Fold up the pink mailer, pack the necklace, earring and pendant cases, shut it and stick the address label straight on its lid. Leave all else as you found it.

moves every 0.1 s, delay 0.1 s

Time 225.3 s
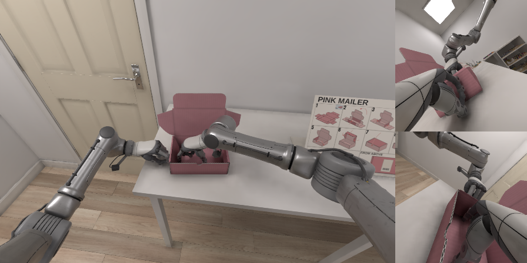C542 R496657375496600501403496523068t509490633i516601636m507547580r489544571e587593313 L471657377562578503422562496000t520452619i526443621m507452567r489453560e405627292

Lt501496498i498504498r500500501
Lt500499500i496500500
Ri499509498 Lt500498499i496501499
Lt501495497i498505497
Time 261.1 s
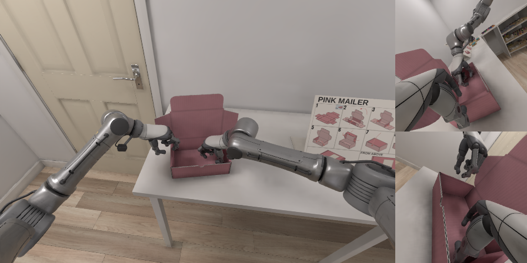C542 R518656376500600500416500554023t515523622i517577623m506547580r489543571e604595305 L476638374524597505406525477013t516470622i518429624m507453580r489457571e396619295

R502516499500502500500i500501500e496506499 L505518499i500501500
R500517499 L502522499t501496500i501504500
R500513499 L501522499t500497499i500503499
R501513498 L502518499501500499500t500499500i500501500
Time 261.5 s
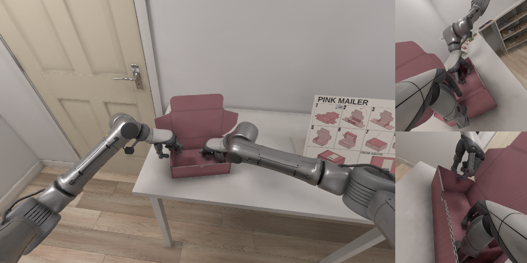C542 R519660377500600500418500557024t515522621i517577622m506547580r489543571e603597304 L478647375520598504405521477009t517467622i518431624m507453580r489457571e399620297

Ri500500501 L501514500501500498500t500498500i500502500
Rt500505501i500497501m501500499r500500499 L500512500t500496501i500504501
Rt500507500i500494500m501500496r500500497 Li501505500
Rt500509500i501492499 L500512500499500499500t500501500i501505500
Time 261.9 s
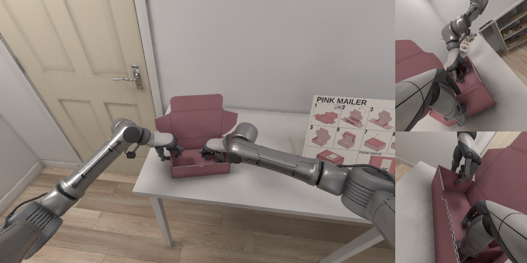C542 R518660378500600501418499557023t515523621i517577622m507547579r489543570e603597306 L478649376522597506405523478007t517466622i518434624m507452576r489457571e399622297

Rt500508500m500500497r500500497 L500516500499500497500i501506500
Rt500506500m500500497r500500497 L500518500i500505500
Rt500503502i500501502m500500497r500500497 L499520499498500500500i500505500
Rt499501502i499503502m500500497r500501497 L499521499497500505500t500499500i500506500
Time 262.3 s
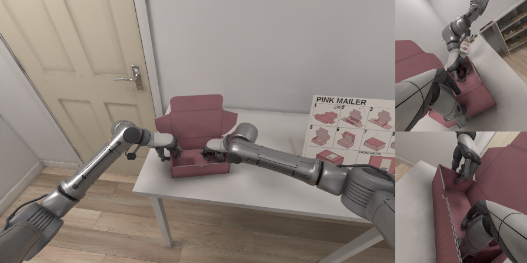C542 R519661379500600500418500557015t516528619i518571620m507548575r489543566e602597306 L479650377524597507406525478007t516469622i519440624m507451572r489457571e400622297

Rt499499502i499504503m500500497 L499520499495500510500t501496499i501503498
Ri499505503m500500499r500501499 L499521499494500511500t501492498i501505496m500502506r500499498
Rt499498502m500500501r500500501 L499521499494499511500t501489497i502506495m500502503r500500497
Rm500500503r500500502 L499521499495499510500t501490497i501505497m500501502r500500497
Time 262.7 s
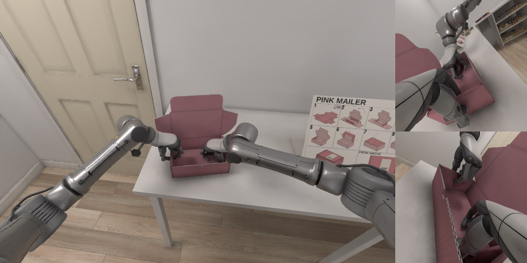C542 R519661379500600500418500557015t516528620i518571620m507547572r489545564e602597306 L479651377508600504403508477003t517468622i520446621m507451568r489456568e402619303

Ri499506503m500500503r500500503 L498521498495500507500t501489497m500501502r500499497
Rt499497502m500500503r500500503 L497520498496500504500t501489498m500501502r500499497
Rm500500503 Lt501489498r500499497
Rr500499502 Lt501489498r500499497
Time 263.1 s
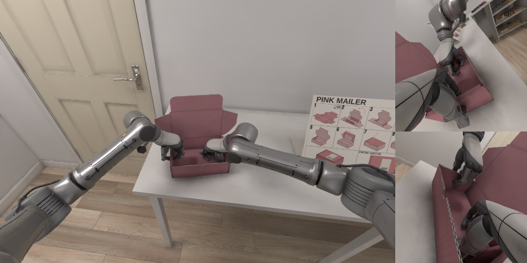C542 R519661379500600500418500557015t516527619i518571620m507547576r489544567e602597306 L479651377499600502403499477003t517469621i521448620m507451565r489455563e403618305

Rt499497503m500500502 Lt501489498
Rr500500502 Lt501489498r500499498
Rr500500501 Lt501489498m500500503r500499499
Rm500500501 Lt501488498
R499509499 L496515497t501488498
R499506499 L495510498t501488498
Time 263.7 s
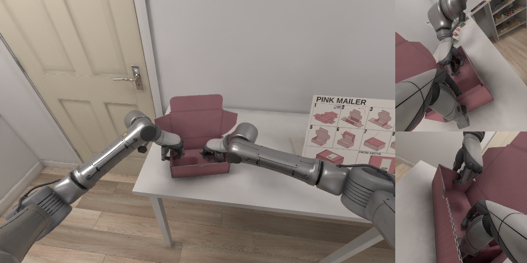C542 R519661379500600500418500557015t516528619i518571620m507547578r489544570e602597306 L479652377498600502403499477004t517469621i521448620m507450564r489454560e403617305

R499504499 L494506498t501489498
R499502499r500500501 L493502498t501489497
R499502499500501500500 L494502500499501498500t501489497
R500502498500503500500i499505502 L495502504499503498500t501490497i501504498
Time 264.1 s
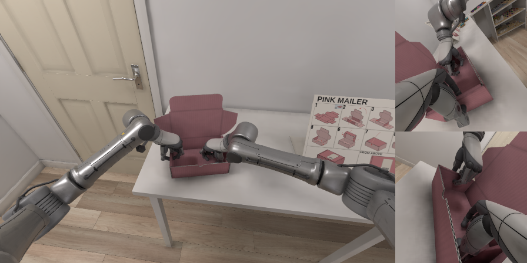C542 R518660377500600500418500558017t516528621i518573622m507547579r489544570e603597304 L478651375499600500402499478003t517467622i520446621m507450566r489454560e402616304

R501503498500506499500 L497502508499505498500t501490497
R501503498500508499500 L498502511499507499500t501490497
R501504498500509500500 L499502513499508499500t500490497
R501504499500509500500 L501502513499509499500t501490497
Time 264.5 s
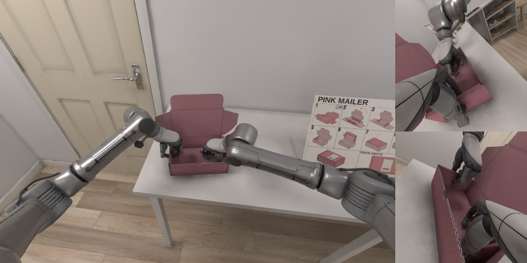C542 R519660377500600500424500565020t516526622i517577622m507547579r489544571e603599303 L478651379499600500401499487003t517467622i521446621m508450566r489454560e404614307

R501504498500508500500 L501502512499508499500t501490497
R501504498500508500500 L502502511500507499500t501490497
R501506498 L502502507500505499500t501490497
R501509497499502499500 Lt501490497
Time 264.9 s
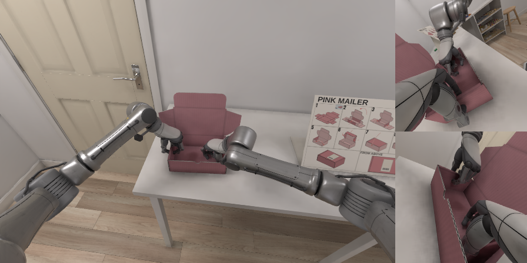C542 R519660377500600500432499574021t516526622i517578623m507547579r489544571e603603301 L478651384500600500400500498003t517467622i521446621m508450566r489454560e407610313

R501512497 Lt501490497
R501514497i500499501 Lt501490497
R501515497t500501501i500498501m500500499r500500499 Lt501490497
Rt500503501i500496501m500500497r500500497 Lt501490497
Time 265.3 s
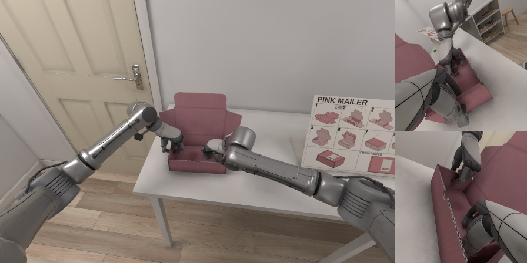C542 R519660378500600501433499574021t516525621i517577621m507547579r489544571e602604301 L478651384500600500400500499003t517467622i521446621m507450566r489454560e408610314

Rt500505501i500494501 Lt501490497
Rt500506500i501493500m500500497r500500497 Lt501490497
Rt500506500m500500497r500500497 Lt501491497
Rt500505501i500496501m500500497r500500497 L498502500499498500500t500496499i500502499m500501501
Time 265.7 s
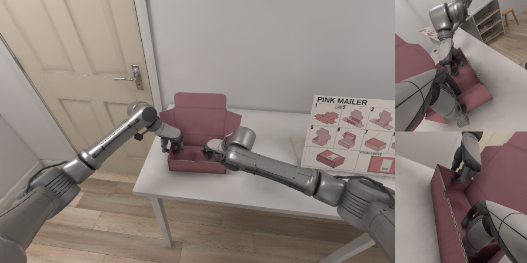C542 R519660378500600500433499574019t516526620i518574621m507547575r489544567e602604301 L478651385500600500400500499003t517467622i521446621m507450566r489454560e408610314

Rt500502502i500500502m500500497r500501497 L494500499499495500500t500501500i500499500m500500501
Rt499500502i499502502m500500497r500501497 L493498499499495498500
Rt499498503i499503503m500500499r500501499 L494496499500498495500i500500499
R502513497m500500501r500500501 L496483500500499494500t500502500i500501499
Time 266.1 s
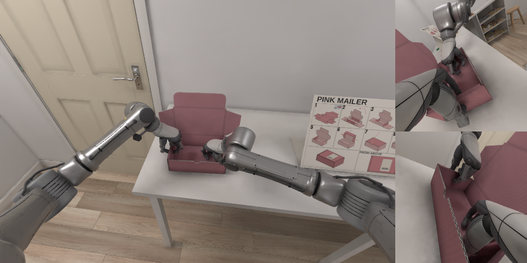C542 R518661378499600500433499574016t516528619i518573620m507547571r489545563e601604301 L476650384502600500400501494006t517468622i520442623m507449567r489454560e406611313

Ri499504503m500500503r500500503 L497466500500499495500t499503500i500500498m500501501r500501501
Rt499497502m500500504r500499503 L481463506498496496500t499506500i500496498m500501503r500501503
Rr500499503 L459471513494491495500i498489499m500501506r500501506
Rm500500503r500499503 L447478517492487495500t500502500i498489502m499501506r500502507
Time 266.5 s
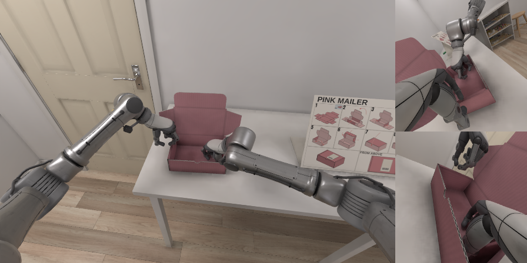C542 R519661378500600500433500574016t516528619i518573620m507547575r489544566e601604301 L471638386509600498401508489011t516472622i520439621m507451569r489455562e402608312

L444480517492486495500m499500506r500502507
Rt499497503m500500502r500500502 L451482521492487495500t500498500m499501506
L462485527492488494500t500497500m500501505r500500503
Rm500500501 L482491537492490494500i499499500m500501504
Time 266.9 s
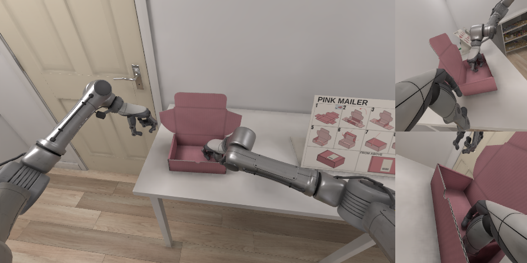C542 R519661378500600500433500574016t516528619i518572620m507547577r489544569e602604301 L447629396520597487407515466015t516472622i518430623m506452578r489457570e394599313

Rm500500501r500500501 L504497545493492494500t500497500
L530500533495494496500
L550500510498495500500t500499500m500500501
L543500489500492502500
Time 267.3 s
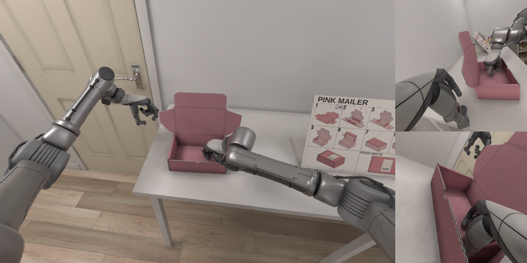C542 R519661377500600500433500574016t516528619i518572620m507547578r489544570e602604300 L454628408528594481412517456013t516470622i518429623m507453579r489456571e405593323

L522500474501488502500
L509500468499483501500
Rm500500501 L509500467497478498500
L516502469499474495500i500501500
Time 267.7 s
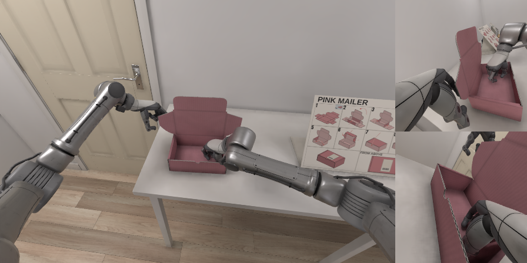C542 R519661378500600500433500574016t516528619i518572620m507547578r489544570e602604301 L464628397531594487427515434013t516470622i518428624m507453580r489456571e397606310

L524502472501474493500e500541460
L531503477508474491500e518550458
L536505484516474490500e539559452
L537505492523475493500i500501500e562562450
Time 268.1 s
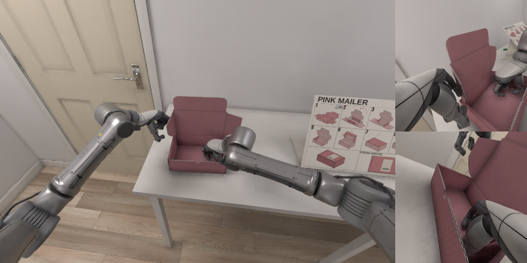C542 R519660378500600500433500574016t516528619i518572620m507547579r489544570e602604301 L474628389542591508456528414013t516470622i518429623m507453580r489456571e399621296

L538505500529475499500e585557450
L535505509529475505500e589541458
L531505516526477507500e580522472
L526504521517485506500e550506495
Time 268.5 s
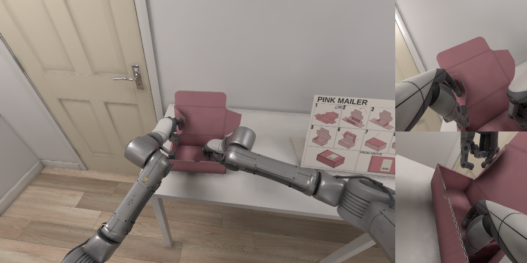C542 R519660378500600500433500574016t516528619i518573620m507547579r489544570e602604301 L486629393530577556488561422012t516470622i518430623m507453580r489456571e429643276

L520503524507494504500e516495517
L510502519i500499501e499493520
Le496497510
L494499489496503499500e475498503
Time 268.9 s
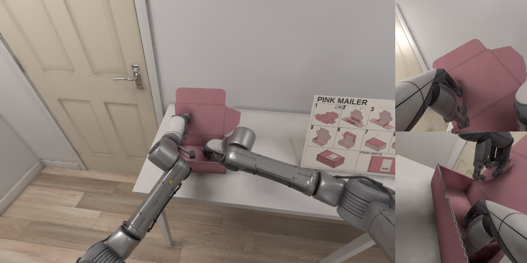C542 R519660378500600500433500574016t516528619i518572620m507547579r489544570e602604301 L492630401521572566493569428012t516470622i518430624m507453580r489456571e440643279

L484498471490506499500i500499500e451495499
L472497466481509498500e433484507
L466496469472512498500
L475497478477511499500
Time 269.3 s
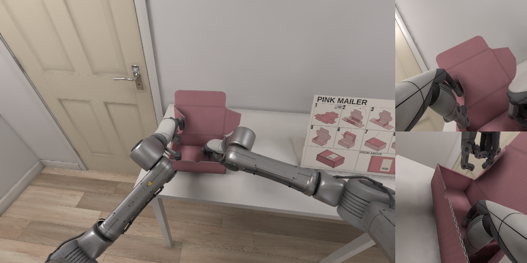C542 R519661378500600500433500574016t516528619i518573620m507547579r489544570e602604301 L484630389529582549487554417013t516470622i518429624m507453580r489456571e423641279

L490498490489506500500
hold
hold
hold
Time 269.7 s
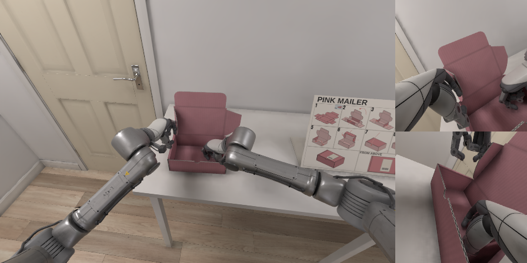C542 R519661378500600500433500574016t516528619i518572620m507547579r489544570e602604301 L480629384532589533481541411013t516470622i518429624m507453580r489456571e408634284

R502496497t499496503 L514501488498508506500
R501479497t499498503i499503504m500500501r500500501 L527503479496516511500t499504500i499496500
R498462501501498500500t500503501i500498502 L525505487494520514500t499507500i499494500
R498454503501495500500t501505500r500500501e506470515 L516508498493522515500t499506500
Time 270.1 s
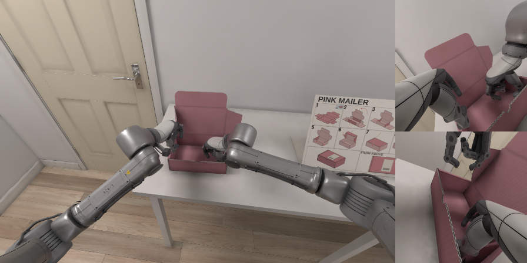C542 R519655377500600499433501574020t516525622i517576623m507547580r489544571e603602301 L487631378527593525463534414015t516471622i518427624m507453580r489456571e406631287

R504457503501493501500t500502500i500498500 L510512503492523515500
R514465502501491502500t500505499i501494498m500500499r500500499 L508517506491524515500
R529476498503488504500t500501500i500499500m499500500r500500501 L505522507491524515500
R543484497503486506500t500504499i500496499m500500499r500500499 L502527507491521513500
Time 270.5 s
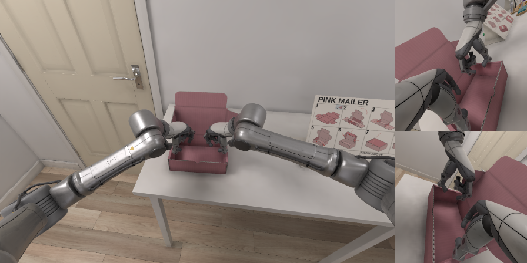C542 R523638378498600502424497565012t516531622i518571623m507547580r489544571e609590304 L491638379509599507430511430022t515476622i517423624m507453580r489456571e402616303

R554488502500488507500t500499500i500501501m500500501r500500501 L501538503495513508500
R558488508496492508500 L501545500
R558487511494495507500 L500539498
R557487513493495507500 L499528499
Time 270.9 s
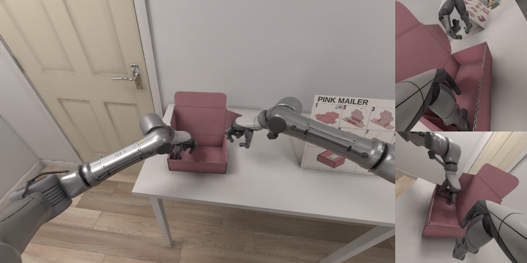C542 R545633380487599500416489553012t516531622i518571624m507547580r489544571e623581297 L490655380500600499419499442022t515476622i517423624m507453580r489456571e403612309

R550489519493497507500 L499518499
R538492527493499507500 L499513499
R517496538493502507500 L498513498i500499501
R494500545494506507500 Li500498501
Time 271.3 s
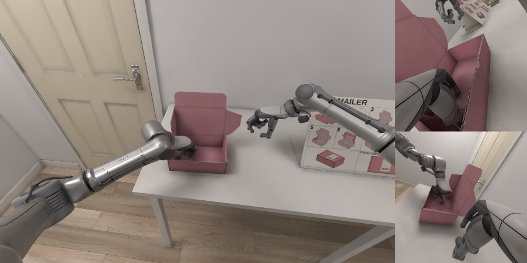C542 R564628390476597490416485551013t516530622i518571624m507547580r489544572e623577300 L490660382501600501419501442022t515477621i517424622m507453580r489456571e405615308

R467502532496506504500 Li499498502
R452501511499506500500 L498512498
R463500489500509497500e511502493 Lt500496501i500501501m500500499r500500499
R482499474499513498500 L499512498499500501500t500493501i500505501m500500496r500500497
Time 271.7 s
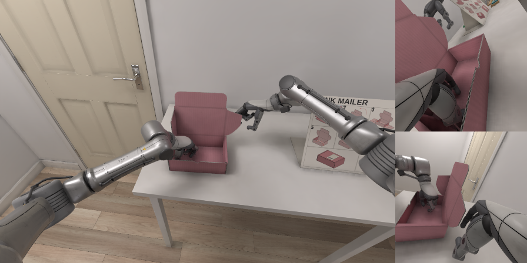C542 R550628400470595487421483560013t516530622i518571624m507547580r489544572e609578310 L491660381501600501419501442023t515477620i517424621m507453580r489456571e406615308

R489501469498520500500 Lt501491500i501507500
R486502470498525503500 Lt500491500m500500497r500500497
R477502471500526506500 Lt500494500m500500497r500500497
R469502474504525508500e507544473 Lt499499502i500501502m500500497r500500497
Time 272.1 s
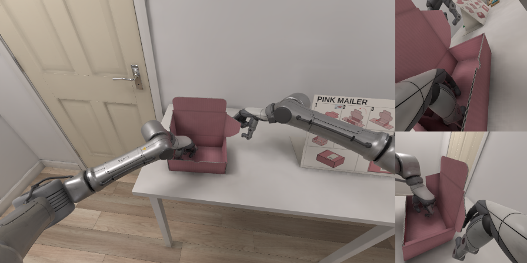C542 R544628388467594495445485582013t516530622i518572624m507547580r489544572e623577299 L490660382501600500419501442014t516471619i518428620m507453576r489456567e405615308

R465502482511523508500i500499500e486575470 Lt499502502i499498502m500500497r500499497
R465503490516523507500e466589468 L497510497i499497503m500500497r500499497
R467503498522522504500 Lt499504502i499496503r500499499
R467504505527522498500 Lm500500501r500500501
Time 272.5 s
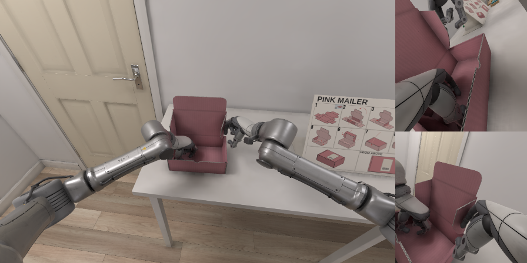C542 R531629383460589524478465591012t516530622i518571624m507547580r489544572e619604287 L490660382501600500419501442013t517470619i518429620m507452572r489455564e405615308

R469505512528523493500 Lt499505502i499495503m500500503r500500503
R472505518525523491500e414549481 Lm500500504r500501503
R477504522519519491500e435522498 Lt499506503m500500503r500501503
R484503525i500501500e468499515 Lm500500503
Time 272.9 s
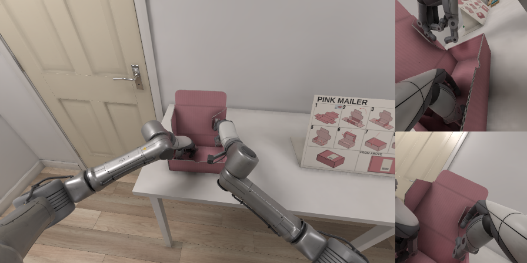C542 R520630391483575565501435576012t516530622i518570624m507547580r489544572e587633276 L491660382501600500419501442013t517469619i518428620m507453575r489456566e406615308

R492501522e489491519 Lr500500502
R498501512e497494511 Lm500500502r500500502
R503500494498499501500i500502500e507499500
R510498474493496502500e524500490
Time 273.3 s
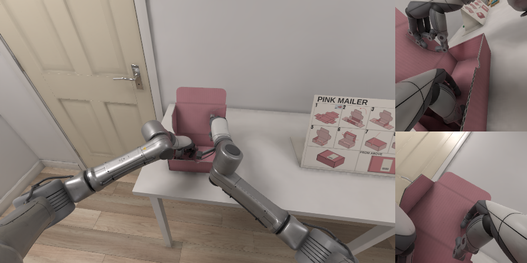C542 R518630398488572569503431573013t516530622i518570623m507547580r489544572e579632281 L491660382501600500419501442013t517469619i518428620m507453578r489456569e406615308

R520496463484493504500e543493491 Lm500500501
R528495463475489506500e558477502
R524496466475489505500 Lr500500501
R511498470485493502500
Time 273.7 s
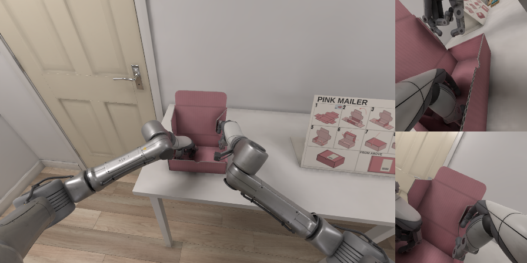C542 R527629381474587542496456590013t516530622i518572623m507547580r489544572e601626279 L491660382501600500419501442013t517470619i518428620m507453579r489456570e405615308

R506497473493498498500t499496500i499504500
R513493471493500494500t499493500i499507500 L497510497
R523490469490501491500t498490500i498510500
R530488470487501489500t498489503i499510503e528476507
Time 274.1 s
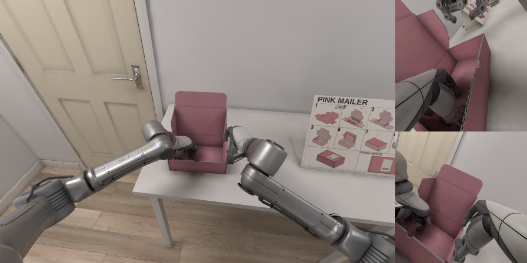C542 R532628369478592533493465593020t516526622i517577623m507547580r489544572e607624277 L491660382501600500419501442013t517469619i518428620m507453579r489456570e406615308

R529488475487501489500t498490505i500510506e526474510
R523490481490501491500t497488509i500509508
R515493487493500494500t497490509i500510509
Rt498488506
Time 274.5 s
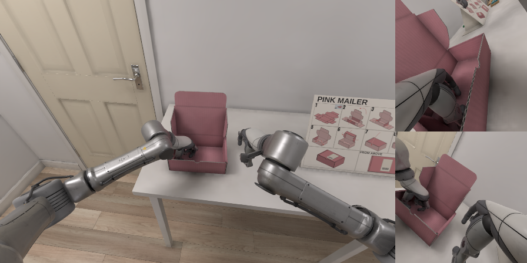C542 R543623359492598519491480598041t513511629i516590631m507547580r489544572e616615279 L491660382501600500419501442013t517469619i518428620m507453579r489456570e405615308

Rt499493503i500504503
R500500500499500499500t500498500
Rt500501500
Rt500502500
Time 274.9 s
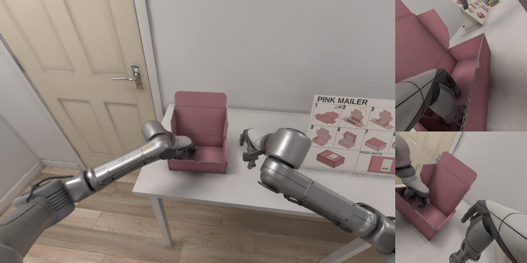C542 R544623358493598516490483598051t511504634i516596636m507547580r489544572e618613279 L491660382501600500419501442013t517469619i518428620m507453579r489456570e406615308

R499499500
R500499500 L498509497t499506502i499495503
R511498499500501500500t500502500i500499500 L498499497t499507502m500500501
R524497497499502500500t500507500i500494500m500500498r500500498 L498485497i499494503
R540495495499502500500t500502500i500499500m499500500r500500499 L499463499t499505502i499495503m500500501r500500501
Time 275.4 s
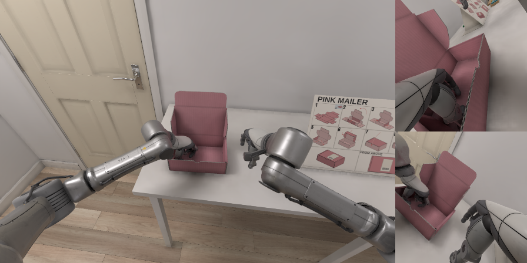C542 R548623357494598516491483598049t511506634i516596636m507547580r489544572e621612276 L490659381500600499419500442019t516474621i517425622m507453579r489456570e405614308

R552493492499503500500t500504500i500496500 L500445498m500500501
R558492491498503499500t500498500i500502500m500500501r500500501e537478469 L500442492
R559493492498503499500e536474469 L499447484t500501500
R558493493498504499500 L497463468
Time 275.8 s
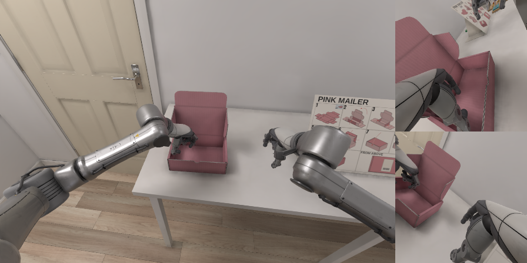C542 R567620355495599514495485599044t512509634i516592636m506547580r489544571e633606266 L490640380500600500419500442024t515477622i517421624m507453580r489456571e401607312

R557493493498504499500 L494479453t500501500
R557492493498503499500 L482488455499497500500t499504500i499496500
R557492493498503500500 L469490467499494500500t498507504i499492503
R557493493498504499500 L456489482500491499500t498511507i500491506
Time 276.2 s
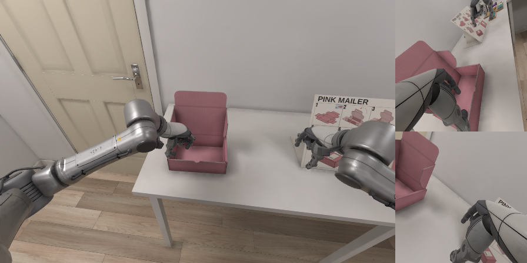C542 R593617352496599511499489599047t512508634i516594636m507547580r489544571e646594251 L486629364500600500420500440026t515478622i517420624m507453580r489456571e393605307

R557493493498504499500 L447487493500489499500t497511509i500490509
R557493493498504499500 L442486497499488500500t497510508i500491508
R557493493498504499500 L442485498500488500500t498509505i500490505
R557493493499504499500 L442485497500488500500t498511502i500491502e469480468
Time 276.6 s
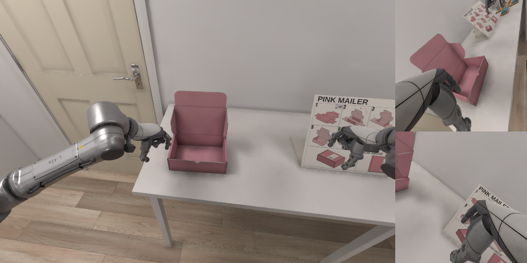C542 R619615349497600508505492600047t512508634i516594636m507547580r489544571e653582238 L465623359501600501430501428046t512492632i516407633m507453580r489456571e376600294

R558492493499503499500 L442485497500487501500t499506500
R557493493498503499500 L443486498500487501500
R557493493498504499500 L443486498500488500500t500499500
R558493493498504498500 L442486498500488500500
